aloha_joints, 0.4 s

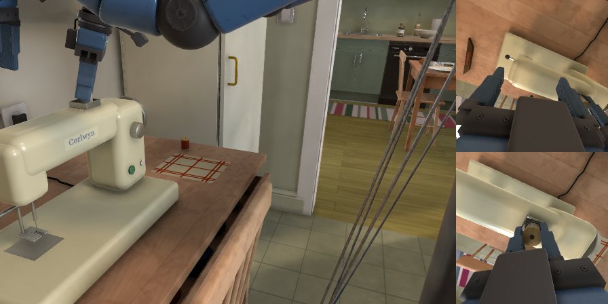R joints -33 62 38 0 -85 0, 678 176 301, 21 15 -97, 55 -84 -1, 30. L joints 12 55 65 0 -111 0, 718 345 370, 17 3 -98, 20 -98 0, 94. Torso joints 731. Camera 165 770 470, 30 -88 -37, -94 -33 3
[0.201, 0.967, 1.140, 0.003, -1.929, -0.002, 1.00, -0.578, 1.084, 0.661, 0.006, -1.482, -0.001, 0.32, 0.731]

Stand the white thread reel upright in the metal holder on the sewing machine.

[0.201, 0.968, 1.137, 0.003, -1.927, -0.002, 1.00, -0.578, 1.086, 0.653, 0.006, -1.474, -0.002, 0.54, 0.731]
